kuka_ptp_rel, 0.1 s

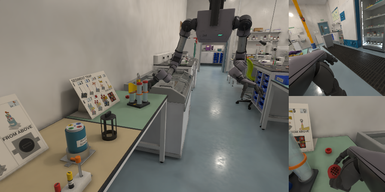R joints -18 17 87 -31 -64 145, 331 -515 873, 52 -16 -84, -39 -92 -7, 23, tips 14 19 124, 23 70 126, 5 45 63, -12 43 56, -28 40 51. L joints -29 4 123 134 67 -82, 324 315 931, 44 12 -89, -16 -96 -21, 96, tips 15 12 123, 26 -105 124, 5 -106 125, -16 -106 122, -40 -102 103. Torso joints 629. Base. Camera 1698 76 1284, -88 -38 -29, -40 92 0

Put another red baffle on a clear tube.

R: PTP_REL {A1 -0.08, A2 0.09, A3 0.03, A4 0.06, A5 0.00, A6 0.03}
R: GRIP(8.0)
L: PTP_REL {A1 -0.07, A2 -0.13, A3 0.01, A4 -0.08, A5 -0.08, A6 -0.02}
SET_base({forward -10.3, left -11.8, turn_left 1.55})
